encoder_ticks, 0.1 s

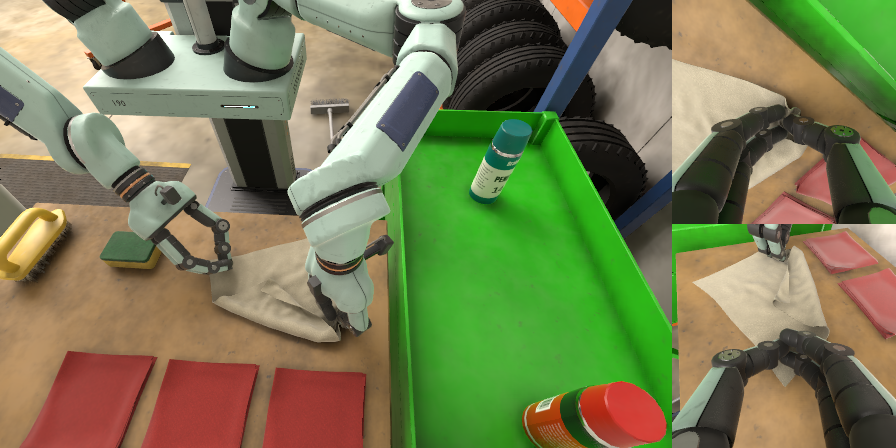R joints -9 60 18 109 2 -13 41, 585 187 829, 31 64 -70, 91 -42 1, 0, tips 0 -4 174, 15 3 176, -15 3 176. L joints 52 72 74 79 126 -105 98, 663 414 822, 1 0 -100, 76 65 0, 0, tips 0 10 176, 15 -7 178, -15 -6 178. Torso joints 498. Camera 872 433 1345, -60 -6 -80, -8 100 -2
1943,2732,2251,3283,2066,1899,2516,0,0,-4,174,15,3,176,-15,3,176,2642,2866,2895,2952,3478,855,3165,0,0,10,176,15,-7,178,-15,-6,178,498

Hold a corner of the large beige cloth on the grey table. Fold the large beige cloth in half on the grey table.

1943,2737,2250,3282,2068,1902,2517,0,0,18,160,15,-15,166,-15,-14,166,2642,2870,2894,2949,3477,855,3163,0,0,-18,160,15,14,166,-15,16,166,498
